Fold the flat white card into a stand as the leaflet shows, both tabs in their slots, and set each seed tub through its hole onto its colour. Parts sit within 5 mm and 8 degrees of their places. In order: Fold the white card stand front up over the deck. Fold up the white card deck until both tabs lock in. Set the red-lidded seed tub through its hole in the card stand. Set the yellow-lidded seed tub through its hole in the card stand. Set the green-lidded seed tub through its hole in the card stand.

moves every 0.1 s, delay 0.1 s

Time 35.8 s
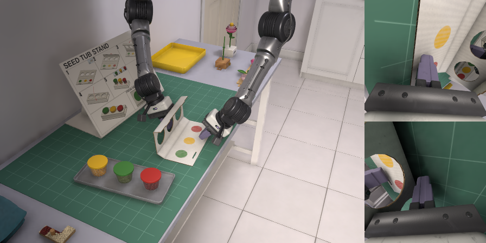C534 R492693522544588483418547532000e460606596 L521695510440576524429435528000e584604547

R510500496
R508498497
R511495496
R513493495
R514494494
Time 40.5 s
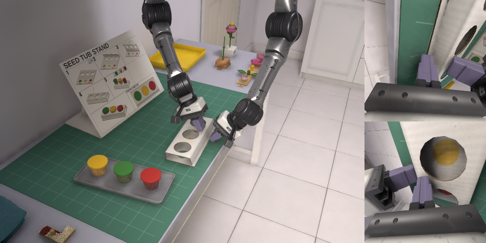C534 R521687510544588483418547532000e478607586 L530694506440577524429436528000e590604546

R500505500 L490501505
L489501505
R501504500 L493500503
L494499502
R502504499 L494499503
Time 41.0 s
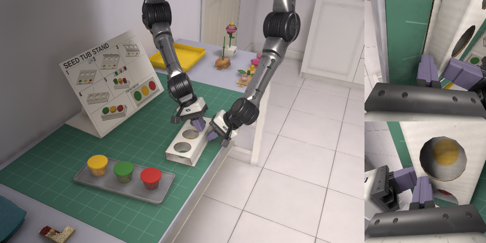C534 R521687510543588483418547532000e478607586 L527694507441577524429436528000e588604546

L493499503
L493498503500500501500
L493498503
R503504499 L493498503
L493498503
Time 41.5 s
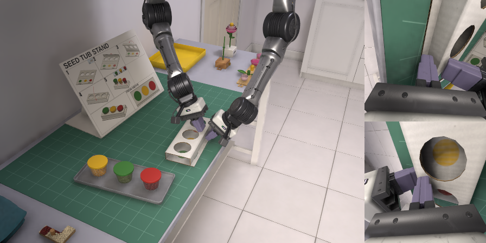C534 R521688510543589483418546533000e478607585 L527694508441577523428437528000e588604547

hold
R502504499 L495498502
R501505500 L498499501
R500505500 L502499499
L505499498
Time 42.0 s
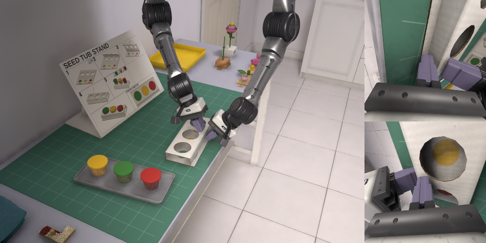C534 R521688510543588483418547532000e478607585 L527694508441577524428436528000e588604547

R500502500 L508498497
R500499500 L509497497
R500495500 L508495497
R500492500 L506495498
R500493500 L503497499
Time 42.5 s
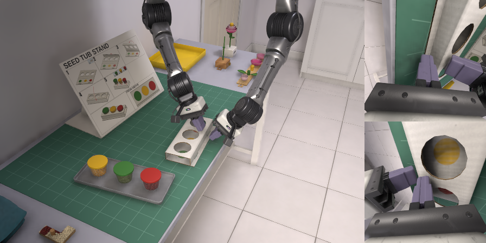C534 R521686510543588483418547532000e477607587 L531692506440577524429436528000e592604547

L501499499
hold
hold
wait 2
R499487499501501502540 L504496500499500498500
R495474498502502504540 L509491500498500496500e519500505
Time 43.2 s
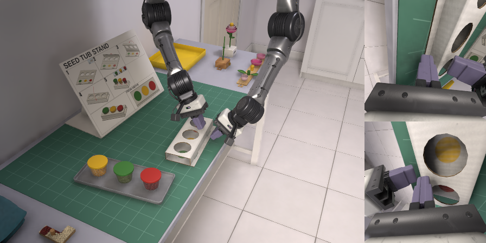C534 R521685510543588483418547532000e477607587 L531692506440577524429436528000e593604547

R484469491503503507540 L514487501498500495500
R471471483505503509540 L515485501498500494500
R460481476505504511540 L515483500498500495500
R454492473505504511540 L515483500498500495500
R453498473506504511540 L516483501498500495500
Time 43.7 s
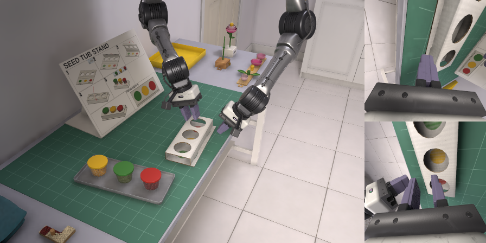C534 R510671504530594487414533539029e473607586 L538685506448583521423444531000e605604551

R452498472506504511540 L516483501498500495500
R452498472506504511500 L517483501498500495500
R454498474505504511500 L515484501498500495500
R462498479505504511500 L512487501498500494500
R472498486505504510500 L509491500498500495500
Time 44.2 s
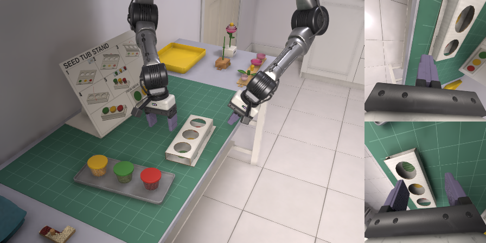C534 R482670488507600496413508549078e465602566 L547675507457589517417454533000e617601555

R486499492503502506500 L506495500499500497500
hold
R500501501
hold
R500500500
